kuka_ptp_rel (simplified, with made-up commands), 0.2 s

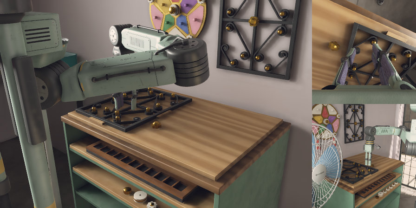R joints 59 98 -78 136 104 -92 58, 547 59 92, 0 0 -100, -34 94 0, 45. Torso joints 621. Base. Camera -136 -697 477, 70 62 -36, 66 -75 -2

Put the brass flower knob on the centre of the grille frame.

PTP_REL {A1 2.00, A2 -1.91, A3 0.62, A4 -1.09, A5 -0.80, A6 -2.43, A7 -19.57}
